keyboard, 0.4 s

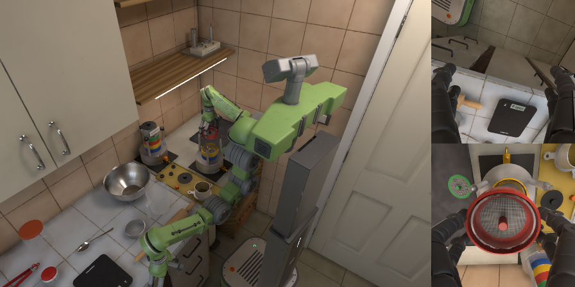R -36 945 1273, 1 100 0, -59 1 -81, 91, tips 18 -54 147, 18 53 147, -18 53 147, -18 -54 147. L -196 1038 457, 0 100 0, -31 0 -95, 126, tips 18 74 147, 18 -74 147, -18 -74 147, -18 74 147. Base. Camera 1221, 0 63 77, 100 0 0

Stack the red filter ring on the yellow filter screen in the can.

R> a2 f3 s12 x15
